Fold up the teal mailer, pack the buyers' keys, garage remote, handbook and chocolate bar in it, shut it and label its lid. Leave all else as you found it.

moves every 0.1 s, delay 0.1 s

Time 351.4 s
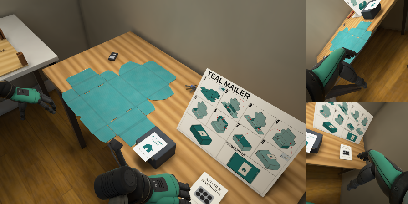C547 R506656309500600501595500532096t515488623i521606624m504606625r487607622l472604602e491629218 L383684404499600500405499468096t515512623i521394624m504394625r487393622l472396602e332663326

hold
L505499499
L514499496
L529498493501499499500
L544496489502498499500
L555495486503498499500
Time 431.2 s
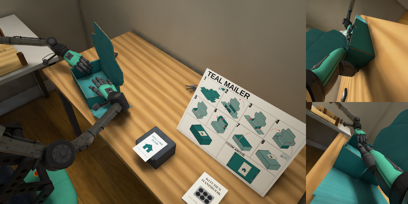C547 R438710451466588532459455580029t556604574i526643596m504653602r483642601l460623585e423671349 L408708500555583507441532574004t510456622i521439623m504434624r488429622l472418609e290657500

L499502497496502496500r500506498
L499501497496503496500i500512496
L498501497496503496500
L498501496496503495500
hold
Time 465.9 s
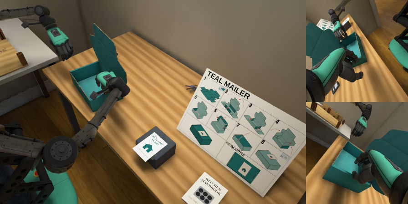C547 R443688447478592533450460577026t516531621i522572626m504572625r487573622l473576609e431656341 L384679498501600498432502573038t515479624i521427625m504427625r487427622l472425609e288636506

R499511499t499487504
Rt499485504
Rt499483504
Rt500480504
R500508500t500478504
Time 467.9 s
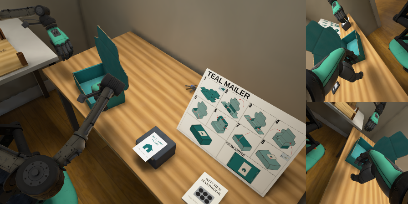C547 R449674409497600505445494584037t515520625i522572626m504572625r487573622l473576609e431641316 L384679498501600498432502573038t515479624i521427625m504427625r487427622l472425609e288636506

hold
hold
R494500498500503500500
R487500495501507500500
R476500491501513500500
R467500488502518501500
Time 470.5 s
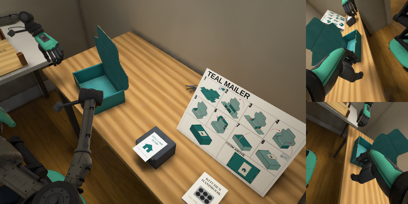C547 R440675401496600507458492590037t515520625i522572626m504572625r487573622l473576609e458631294 L373679484502600499415502553038t515479624i521427625m504427625r487427622l472425609e279636466

R501500500 B501436569
B501436570
B501436570
B500438569
B500441565
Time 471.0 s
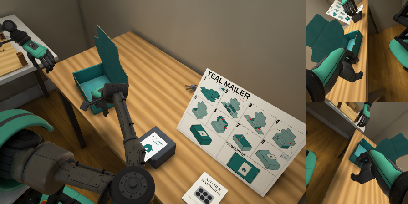C547 R451675404495600506439492579037t515520625i522572626m504572625r487573622l473576609e489631301 L368679470502600499406502533038t515479624i521427625m504427625r487427622l472425609e279636436

B500445560
B500449555
B500455550
B500461543
B500468534
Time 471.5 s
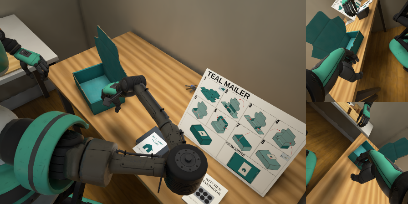C547 R461675408493600505424491564037t515520625i522572626m504572625r487573622l473576609e522631319 L366679455502600500401502512038t515479624i521427625m504427625r487427622l472425609e287636400

B499476525
B499485517
hold
L498500500
hold
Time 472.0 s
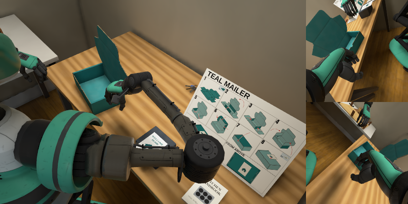C547 R463675410493600505421492560037t515520625i522572626m504572625r487573622l473576609e529630323 L366679452502600500400502507038t515479624i521427625m504427625r487427622l472425609e290636392

hold
hold
R508500493
R517501487499501499500
R533502479499502498500
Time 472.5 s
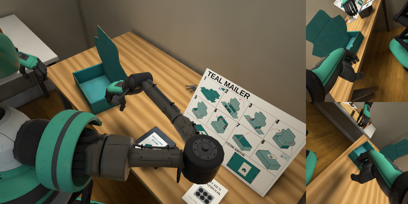C547 R466675407494600504421492561037t515520625i522572626m504572625r487573622l473576609e529628319 L366679452502600499400502507038t515479624i521427625m504427625r487427622l472425609e290636392

R547503474498502498500
R557503469498502497500
R560504464497502497500
R557504457497502497500e478473453
R552504451497502497500e474477453
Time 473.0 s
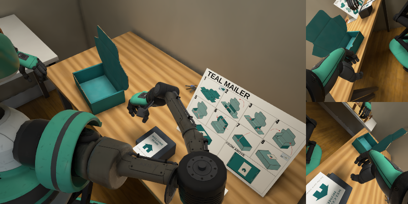C547 R492677391498600501423498564037t515520625i522572626m504572625r487573622l473576609e522612296 L366679452502600499400502507038t515479624i521427625m504427625r487427622l472425609e290636392

R546503445497502497500e470481455
R542503440497502497500
R540504439496502497500
R541505440496503497500
R544505442496503497500
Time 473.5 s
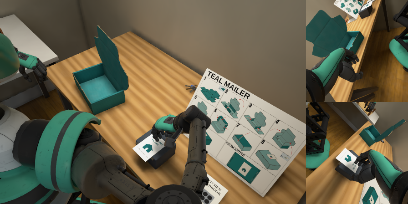C547 R514679362503600497426504567037t515520625i522572626m504572625r487573622l473576609e505605276 L366679452502600500400502507038t515479624i521427625m504427625r487427622l472425609e290637392

R547505445496502496500
R550504447496502496500
R552504449496502497500
R551504451496502497500
R547505455496502497500
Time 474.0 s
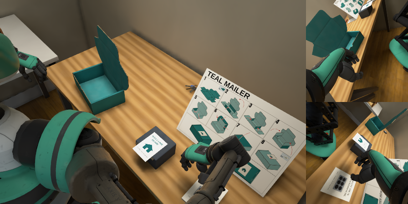C547 R539681335508599493429511570037t515520625i522572626m504572625r487573622l473576609e499605270 L366679452502600500400502507038t515479624i521427625m504427625r487427622l472425609e290637392

R537504465
R525502477498501498500
R512501489
R504500496
hold
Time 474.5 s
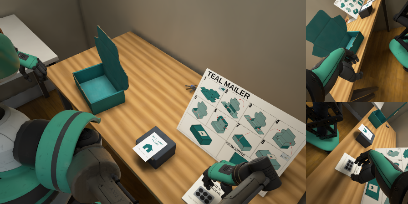C547 R550682324510599490431514571037t515520625i522572626m504572625r487573622l473576609e500606270 L366679452502600500400502507038t515479624i521427625m504427625r487427622l472425609e290637392

R500500500499500500500
hold
Rt500499500i500503500m500501500
Rt500486501i500518499m500510500r500504500
Rt499466497i500538493m499529497r500515500l498510499
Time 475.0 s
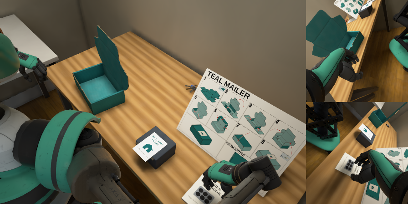C547 R550682324510599490431514571038t515520625i522574626m504573625r487573622l473576609e500606270 L366679452502600500400502507038t515479624i521427625m504427625r487427622l472425609e290637392

Rt499453488i499546486m500545490r500536494l498524494
Rt499460484i499539483m500543486r501545487l496537486
Rt499474484i500523487r501541483l497534481
Rt501488490i500510493m500515491l499526479
Rm500508494r500511493
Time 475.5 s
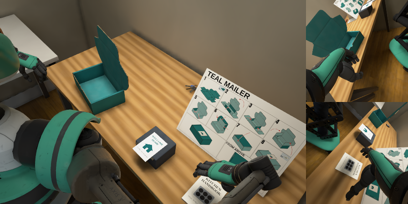C547 R550682324510599489431515571096t514466609i521629608m504626612r488627607l469618592e500606270 L366679452502600500400502507038t515479624i521427625m504427625r487427622l472425609e290637392

Rt501498497
R500504501m500502499
R500511503
R499522505500499500500
R499535508
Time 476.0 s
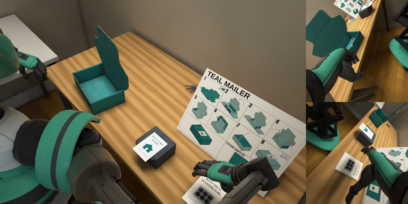C547 R550686325510599490431514571096t515464606i521630607m504631608r488630605l470624585e502608271 L366679452502600500400502507038t515479624i521427625m504427625r487427622l472425609e290637392

R499542509500498499500
R499543508
R499537505
R499529503
R499521501
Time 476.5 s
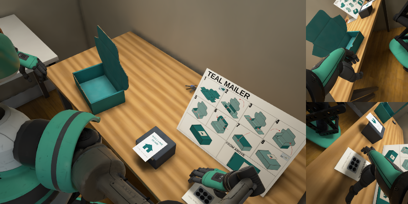C547 R549705328511599490430515570096t515464606i521630607m504631608r488631605l470624585e507613275 L366679452502600500400502507038t515479624i521427625m504427625r487427622l472425609e290637392

R499516500
R499512500
R500508500
R500505499
hold
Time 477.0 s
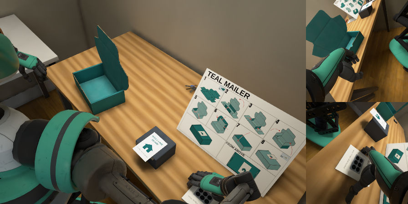C547 R549711329510599491430514570096t515464606i521630607m504631607r488631605l470624585e509616276 L366679452502600500400502507038t515479624i521427625m504427625r487427622l472425609e290636392

Rm500499501
hold
R500503500
Rt496503504m500499502
Rt496508507m500500501
Rt497513509
Rt496508506
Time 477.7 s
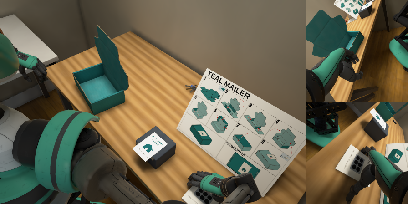C547 R549711329510599492430513570096t512467609i521630607m504631607r488631605l470624584e509616276 L366679452502600500400502507038t515479624i521427625m504427625r487427622l472425609e290637392

Rt498513508
Rt499515508
Rt498515507
Rt497516506
Rt496517504
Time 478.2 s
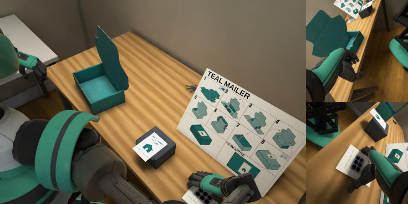C547 R549711329510599492430513570096t508489622i521630607m504631607r488631605l470624584e509616276 L366679452502600500400502507038t515479624i521427625m504427625r487427622l472425609e290637392

Rt495517503
Rt495518502
Rt499517502
Rt499517501
Rt498517500
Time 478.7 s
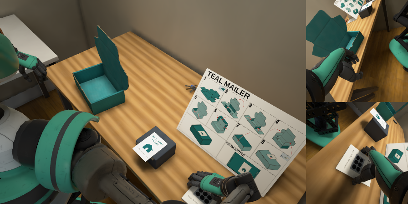C547 R549711329510599491430513570096t501507626i521630607m504631607r488631605l470624584e509616276 L366679452502600500400502507038t515479624i521427625m504427625r487427622l472425609e290637392

Rt499517500
Rt503515501
Rt505512501
hold
hold
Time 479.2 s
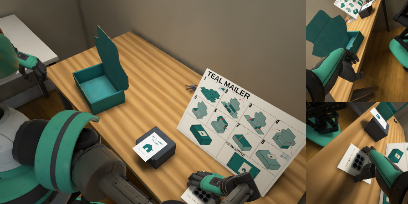C547 R549711329511599491430514570096t500515626i521631606m505632607r488631604l470624584e509616276 L366679452502600500400502507038t515479624i521427625m504427625r487427622l472425609e290637392

hold
R499499500e502496503
R499494500
R500483500
R500471500t500510500i500497502m500498501
R499460500t498512499r500498501
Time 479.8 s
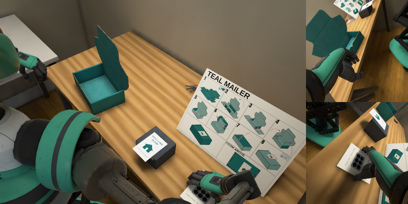C547 R549708329511599490430515570096t503517626i521632605m504632607r488632604l470624584e509614276 L366679452502600499400502507038t515479624i521427625m504427625r487427622l472425609e290637392

R498454501t497513499
R491455507t498513499
R483462515500501501500t501513500
R470476525500502501500r500497502
R460488533
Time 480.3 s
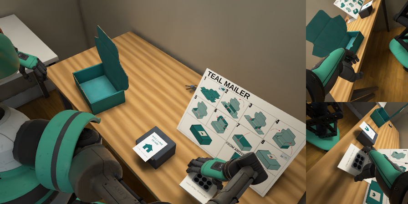C547 R545686333511599490430515570096t499518625i521632605m504633606r488633603l470624584e501606272 L366679452502600500400502507038t515479624i521427625m504427625r487427622l472425609e290637392

R454495538500502500500
R453498540500503500500
R456499543501503501500
R460499546501503501500
R467498551
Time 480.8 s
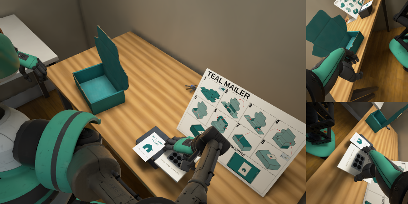C547 R524684350511599488433516573096t499518625i521632605m505633606r488633603l470624584e502603273 L366679452502600500400502507038t515479624i521427625m504427625r487427622l472425609e290637392

R471498555501502501500e529502530
R471498555501502501500
R467499552501503500500
R461499547
R454498541502502500500
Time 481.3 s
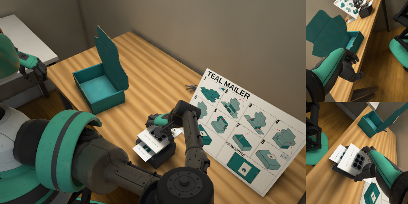C547 R507684378510599487436516575096t499518625i521632605m505633606r488633603l470624584e518606292 L366679452502600500400502507038t515479624i521427625m504427625r487427622l472425609e290637392

R448498534502502501500
R445498529501502501500
R443498524501502500500
R443498522501502500500
R447498525501502501500
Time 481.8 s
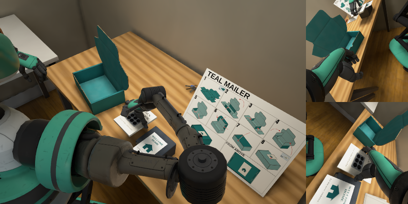C547 R480683394510599488439516578096t499518625i521632605m505633606r488633603l470624584e527620310 L366679452502600500400502507038t515479624i521427625m504427625r487427622l472425609e290637392

R453498532501502501500
R460498541500503500500e496561567
R464498548e486553571
R465498551501502500500
R464499551501502500500
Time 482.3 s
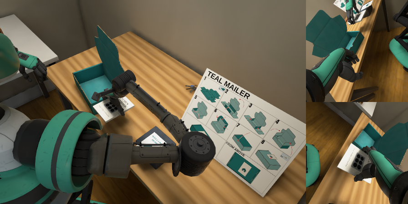C547 R459683413509599487442516580096t499518625i521632605m505633606r488633603l470624584e524647343 L366679452502600500400502507038t515479624i521427625m504427625r487427622l472425609e290636392

R464499551501502500500
R464498551501502500500
R466498552501502500500
R467499552501502500500
R469499550501502500500
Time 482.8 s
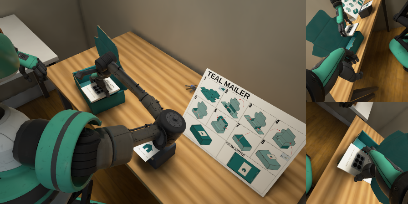C547 R442682440508599486446516583096t499518625i521632605m505633606r488633603l470624584e506654371 L366679452502600500400502507038t515479624i521427625m504427625r487427622l472425609e290636392

R471499546502502500500
R478499536
R485499525502501500500
R494499512
R499500504
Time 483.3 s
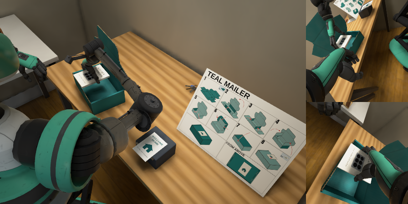C547 R430682458508599487448515584096t499518625i521632605m505633606r488633603l470624584e492652384 L366679452502600500400502507038t515479624i521427625m504427625r487427622l472425609e290636392

R501500500501500500500
hold
hold
R503503502
R506509503
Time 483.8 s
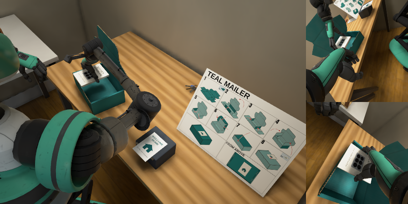C547 R430682458508599487448515584096t499518625i521632605m505633606r488633603l470624584e492653383 L366679452502600499400502507038t515479624i521427625m504427625r487427622l472425609e290636392

R509519504
R510528505e504507494
R508536504
R504538502
R501537500
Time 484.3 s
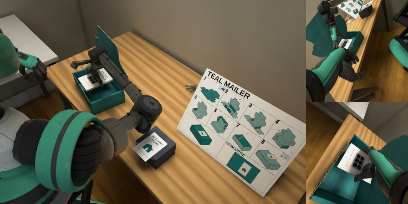C547 R434695461508599487448515584096t499518625i521632605m505633606r488633603l470624584e493657381 L366679452502600500400502507038t515479624i521427625m504427625r487427622l472425609e290636392

R500531500
R500524499
R500517499
R500510500
R500506500
